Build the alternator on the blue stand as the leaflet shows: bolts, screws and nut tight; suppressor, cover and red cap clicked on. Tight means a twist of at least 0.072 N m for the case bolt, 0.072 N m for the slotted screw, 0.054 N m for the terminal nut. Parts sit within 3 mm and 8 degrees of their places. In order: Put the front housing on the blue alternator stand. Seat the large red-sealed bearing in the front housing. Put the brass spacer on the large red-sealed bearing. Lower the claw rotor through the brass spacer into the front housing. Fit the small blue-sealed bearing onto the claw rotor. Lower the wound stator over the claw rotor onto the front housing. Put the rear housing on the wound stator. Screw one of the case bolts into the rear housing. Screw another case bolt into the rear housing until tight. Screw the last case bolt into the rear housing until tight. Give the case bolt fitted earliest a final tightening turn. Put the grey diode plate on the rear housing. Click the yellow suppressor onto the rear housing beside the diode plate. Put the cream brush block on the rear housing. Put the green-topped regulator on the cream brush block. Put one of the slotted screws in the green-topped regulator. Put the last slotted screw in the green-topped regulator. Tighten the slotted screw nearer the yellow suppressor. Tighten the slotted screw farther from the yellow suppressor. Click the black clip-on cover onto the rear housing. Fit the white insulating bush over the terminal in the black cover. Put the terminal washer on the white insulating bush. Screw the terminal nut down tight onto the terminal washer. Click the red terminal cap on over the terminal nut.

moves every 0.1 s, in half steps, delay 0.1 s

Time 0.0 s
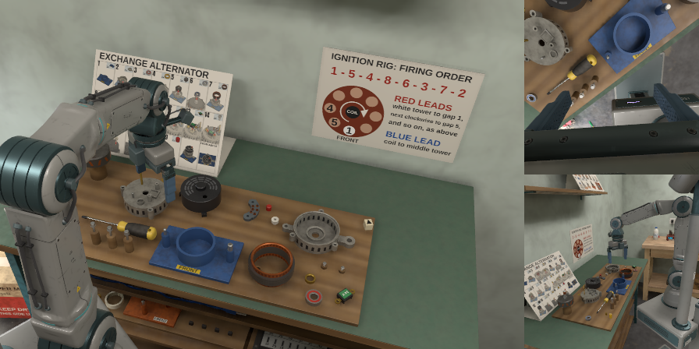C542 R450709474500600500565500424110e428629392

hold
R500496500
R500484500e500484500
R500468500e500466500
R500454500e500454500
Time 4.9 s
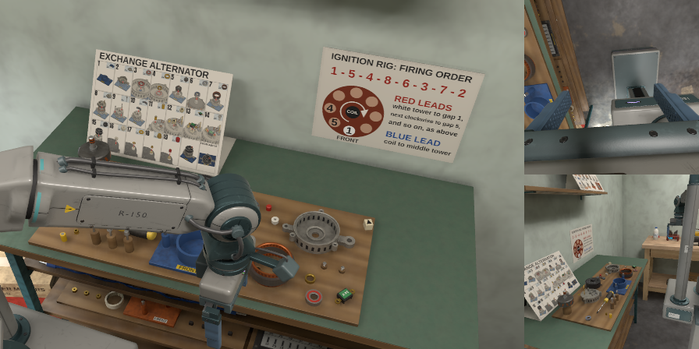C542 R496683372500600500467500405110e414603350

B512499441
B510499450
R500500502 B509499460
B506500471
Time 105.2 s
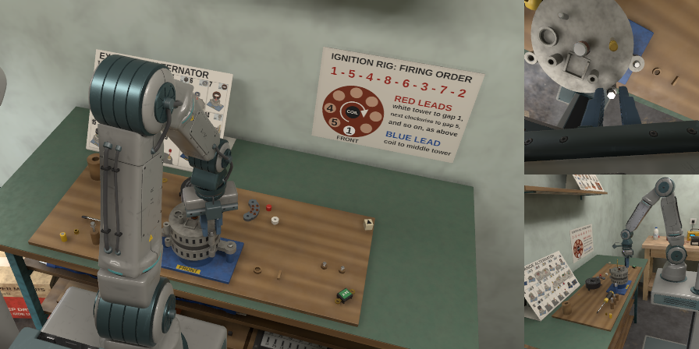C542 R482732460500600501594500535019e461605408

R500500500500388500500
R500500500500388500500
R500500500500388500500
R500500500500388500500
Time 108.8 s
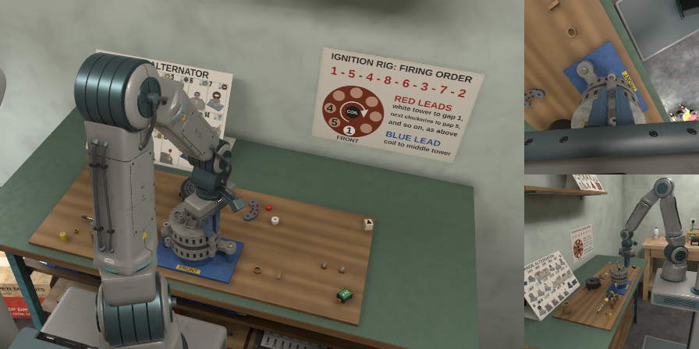C542 R482732460500600500427500431009e456606410

R502498500500612498500
R502498501500614498500
R502498501502612500500
R502498501502576500500
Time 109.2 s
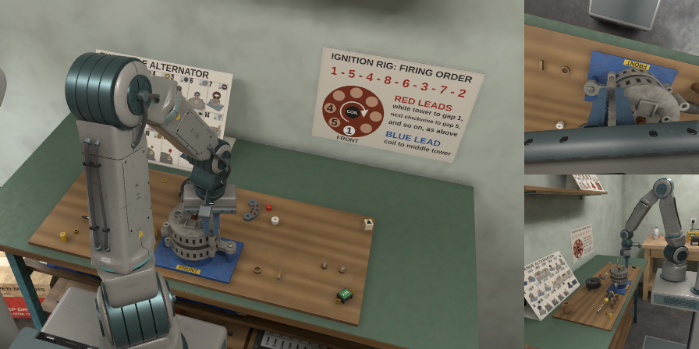C542 R482732460500600500400500505009e453606411

R502498501500534500500
hold
hold
R502498501501498498510
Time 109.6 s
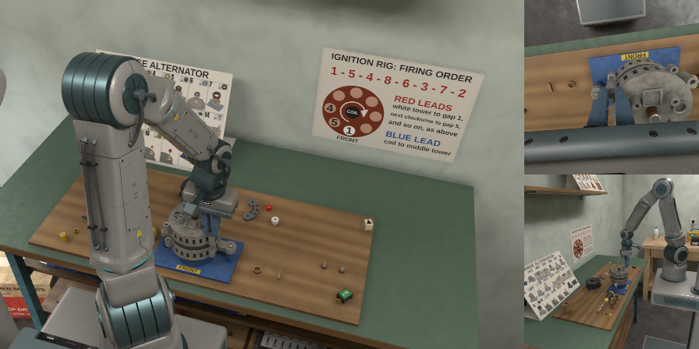C542 R482732460499600500405499530009e451606412

hold
R500500498500496500500
R500502498498462500500
R500500500498420500500
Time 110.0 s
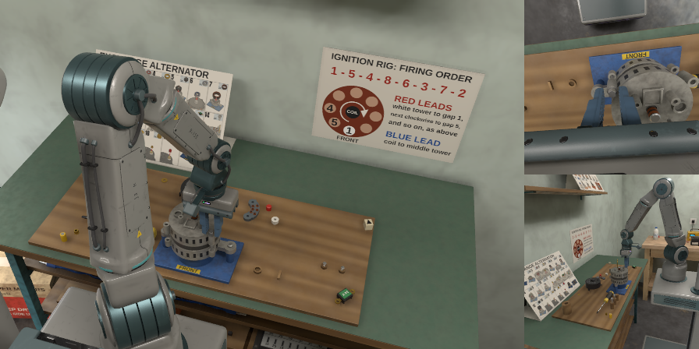C542 R482732460500600500404500527019e451606412

R500500500500394500500
R500500500500388500500
R500500500500388500500
R500500500500388500500
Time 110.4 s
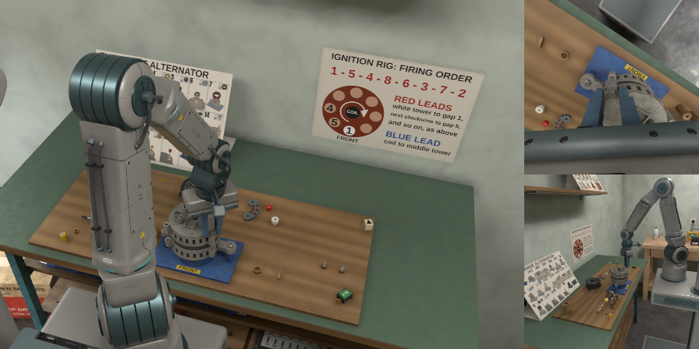C542 R482732460500600500411500455019e454606411

R500500500500388500500
R500500500500386500500
R500500500498386500500
R500500500498388500500
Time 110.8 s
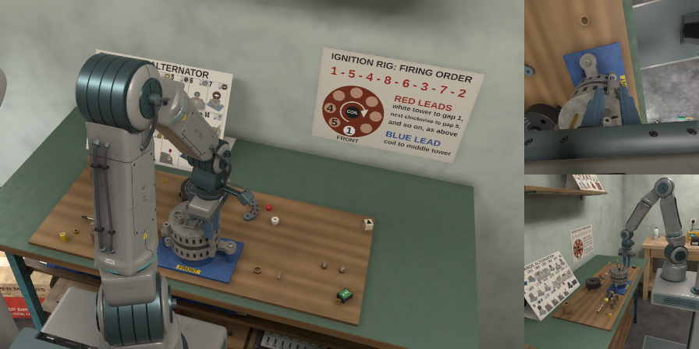C542 R482732460500600501471501404019e456606410

R500500500500388500500
R500500500500388500500
R500500500500386500500
R500500500498386500500
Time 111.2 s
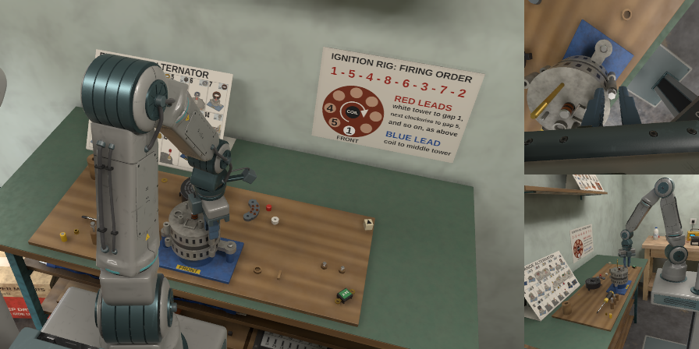C542 R482732460500600501549500413019e458606409

R500500500498388500500
R500500500500388500500
R500498500500388500500
R500498500500388500500
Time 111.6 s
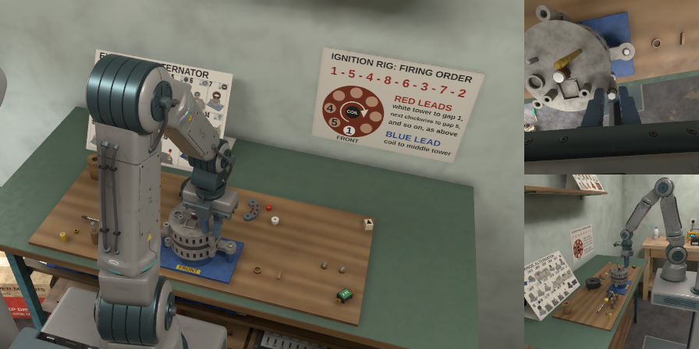C542 R482732460500600501597500475019e460606409

R500500500500388500500
R500502500500386500500
R502500500500386500500
R502500500500388500500
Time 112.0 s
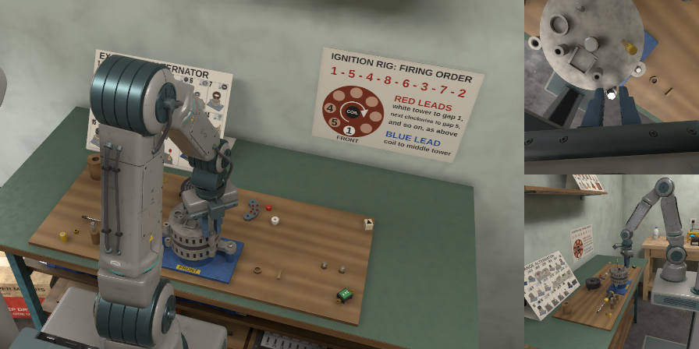C542 R482732460500600501585500553019e461605408

R500500500500388500500
R498500500500388500500
R500500500500386500500
R500500500500390500500
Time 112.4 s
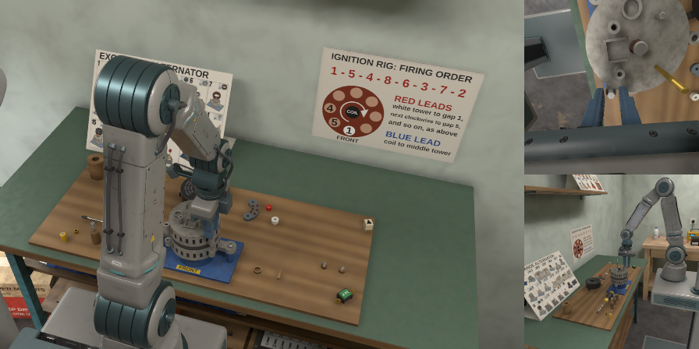C542 R482732460500600500522500598019e463605408

R500500500500424500500
R500500500500466500500
hold
R500500500500500500481
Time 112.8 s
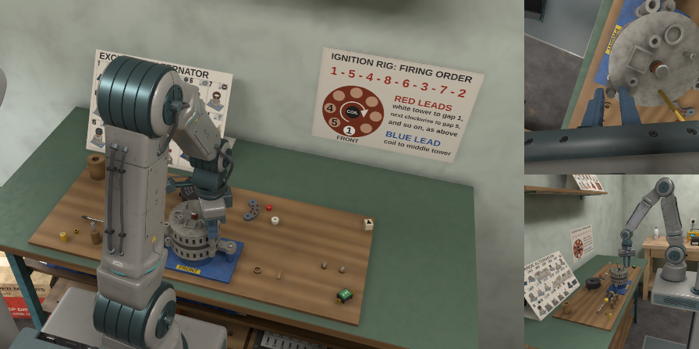C542 R482732460500600500477500597019e464605407

hold
hold
hold
R500500500500504500500
R500500500500536500500
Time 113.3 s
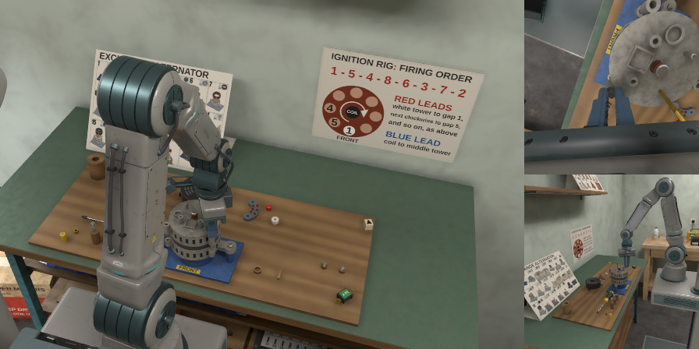C542 R482732460500600500477500597009e464605407

R500500500500578500500
R500500500500606500500
R500500500500614500500
R500500500500614500500
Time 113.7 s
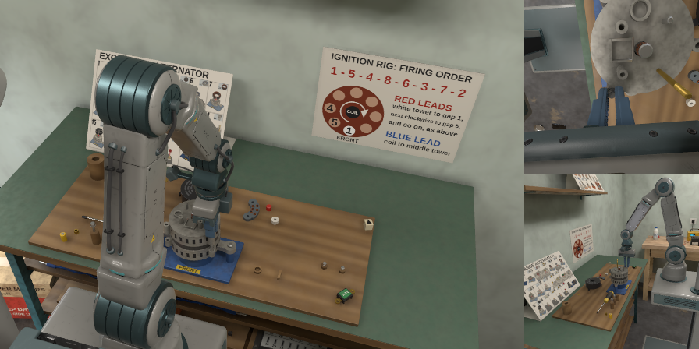C542 R482732460500600500533500594009e463605408

R500500500500612500500
R500500500500612500500
R500500502500614500500e487500507
R500500502500614500500
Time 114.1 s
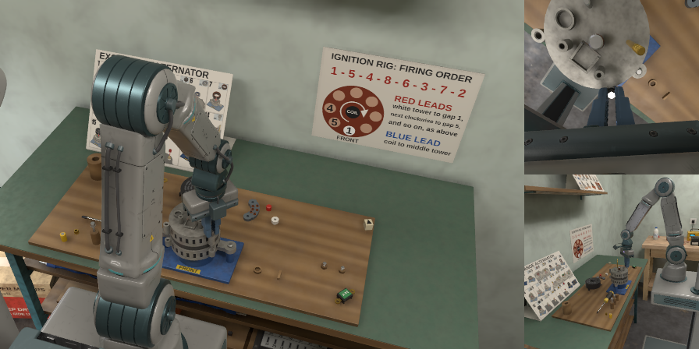C542 R482732460500600500591500542009e462605408

R500500502500614500500
R500500502500614500500
R500500502500612500500
R502500501500612500500
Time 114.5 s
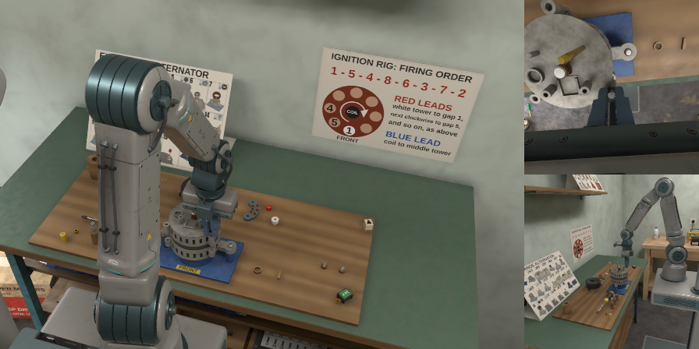C542 R482732460500600500593500463009e460605409

R502500501500614500500
R502500501500614500500
R502498501500614498500
R502498501500614498500
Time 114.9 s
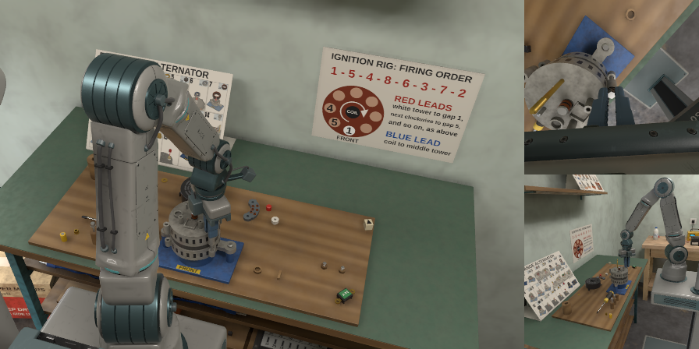C542 R482732460500600500537500407009e458606410

R502498501502614500500
R502498500502612500500
R502498500502612500500
R502498500500614500500
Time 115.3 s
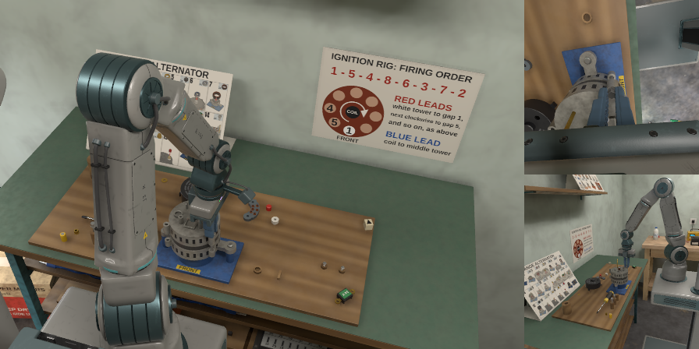C542 R482732460500600500459500409009e457606410

R502498500500614500500
R502498500500614498500
R502498500500614498500
R502498500500612500500
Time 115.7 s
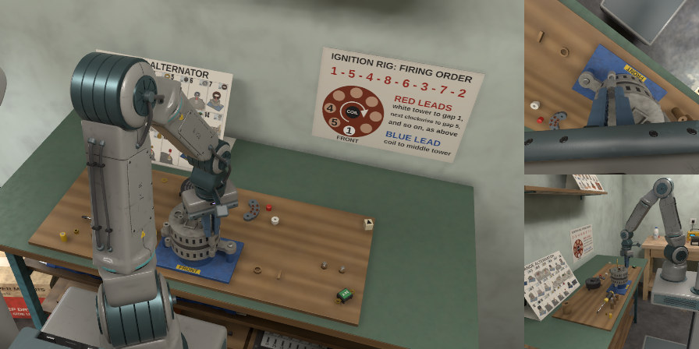C542 R482732460500600500405500468009e454606411

R502498500500610500500
R502498500500576500500
R502498500500534498500
hold
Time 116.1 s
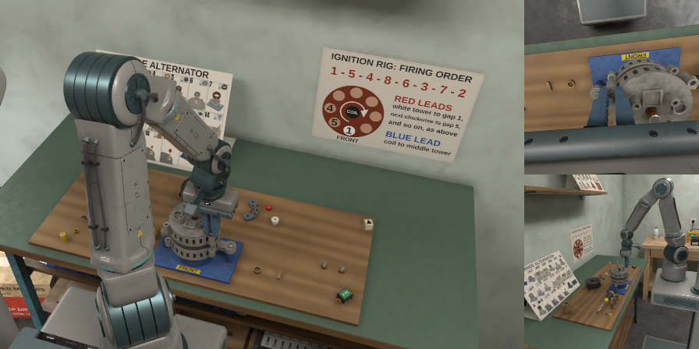C542 R482732460500600500405500530009e452606412

hold
R502498500500500500510
hold
hold
